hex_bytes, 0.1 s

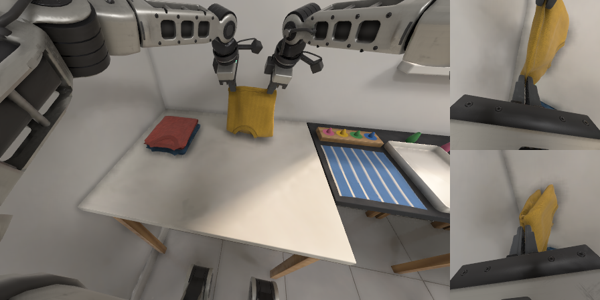R 161 218 526, -3 87 49, -16 48 -86, 4. L 30 219 549, 19 87 45, -15 48 -86, 5. Base. Camera 438, 0 70 71, 100 0 0

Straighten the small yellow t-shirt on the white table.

80286A818800800800FFF80387180E800800800FFF800800800
